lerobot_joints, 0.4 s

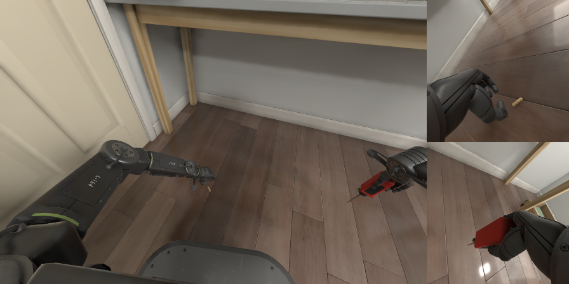R joints 54 77 -70 87 -130 71 -97, 473 -559 277, -8 7 -99, 42 -90 -10, 39, tips 13 22 103, 22 73 106, 3 72 108, -10 54 102, -23 58 92. L joints 68 21 -128 64 -34 6 117, 521 84 65, 0 0 -100, -52 85 0, 10, tips 14 -23 90, 14 -55 92, 5 -36 62, -8 -34 56, -18 -33 50. Torso joints 131. Base. Camera 132 8 801, 68 8 -73, 12 -99 0
{"right_j1.pos": 54.5, "right_j2.pos": 77.3, "right_j3.pos": -70.2, "right_j4.pos": 86.8, "right_j5.pos": -129.7, "right_j6.pos": 70.6, "right_j7.pos": -96.8, "right_grip.pos": 48, "right_thumb_x.pos": 13.0, "right_thumb_y.pos": 21.6, "right_thumb_z.pos": 102.9, "right_index_x.pos": 22.0, "right_index_y.pos": 73.4, "right_index_z.pos": 106.4, "right_middle_x.pos": 2.7, "right_middle_y.pos": 71.9, "right_middle_z.pos": 107.5, "right_ring_x.pos": -9.8, "right_ring_y.pos": 53.7, "right_ring_z.pos": 101.9, "right_little_x.pos": -22.9, "right_little_y.pos": 58.0, "right_little_z.pos": 91.6, "left_j1.pos": 68.1, "left_j2.pos": 21.2, "left_j3.pos": -127.9, "left_j4.pos": 63.5, "left_j5.pos": -34.5, "left_j6.pos": 6.2, "left_j7.pos": 116.9, "left_grip.pos": 12, "left_thumb_x.pos": 14.0, "left_thumb_y.pos": -23.1, "left_thumb_z.pos": 90.0, "left_index_x.pos": 14.4, "left_index_y.pos": -55.1, "left_index_z.pos": 91.8, "left_middle_x.pos": 5.4, "left_middle_y.pos": -36.4, "left_middle_z.pos": 62.4, "left_ring_x.pos": -8.3, "left_ring_y.pos": -33.6, "left_ring_z.pos": 55.7, "left_little_x.pos": -17.7, "left_little_y.pos": -33.1, "left_little_z.pos": 50.3, "t1.pos": 131.1, "forward.pos": 0.0, "left.pos": 0.0, "turn_left.pos": 0.0}

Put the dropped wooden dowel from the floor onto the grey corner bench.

{"right_j1.pos": 54.5, "right_j2.pos": 77.3, "right_j3.pos": -70.1, "right_j4.pos": 86.7, "right_j5.pos": -129.7, "right_j6.pos": 70.6, "right_j7.pos": -96.9, "right_grip.pos": 29, "right_thumb_x.pos": 17.7, "right_thumb_y.pos": 45.4, "right_thumb_z.pos": 93.4, "right_index_x.pos": 18.9, "right_index_y.pos": 58.4, "right_index_z.pos": 105.8, "right_middle_x.pos": 4.1, "right_middle_y.pos": 71.1, "right_middle_z.pos": 107.6, "right_ring_x.pos": -9.8, "right_ring_y.pos": 54.1, "right_ring_z.pos": 101.9, "right_little_x.pos": -22.8, "right_little_y.pos": 58.0, "right_little_z.pos": 91.7, "left_j1.pos": 59.8, "left_j2.pos": 18.7, "left_j3.pos": -120.2, "left_j4.pos": 53.6, "left_j5.pos": -35.6, "left_j6.pos": 10.2, "left_j7.pos": 110.8, "left_grip.pos": 13, "left_thumb_x.pos": 14.0, "left_thumb_y.pos": -23.0, "left_thumb_z.pos": 90.1, "left_index_x.pos": 14.4, "left_index_y.pos": -54.4, "left_index_z.pos": 91.3, "left_middle_x.pos": 5.3, "left_middle_y.pos": -36.5, "left_middle_z.pos": 62.2, "left_ring_x.pos": -8.3, "left_ring_y.pos": -33.7, "left_ring_z.pos": 55.4, "left_little_x.pos": -17.5, "left_little_y.pos": -32.6, "left_little_z.pos": 50.1, "t1.pos": 131.2, "forward.pos": -0.3, "left.pos": 0.1, "turn_left.pos": 0.0}
